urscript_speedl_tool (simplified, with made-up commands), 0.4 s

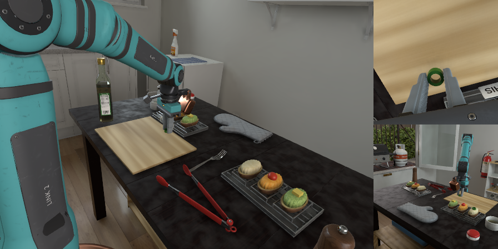R -46 411 795, 0 100 0, -56 0 83, 24. Camera 474, 3 44 90, 100 -8 0

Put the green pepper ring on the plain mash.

speedl(in_tool([-0.069, -0.184, -0.103, 0.00, 0.00, 0.00]), a=5)
rq_move(203)
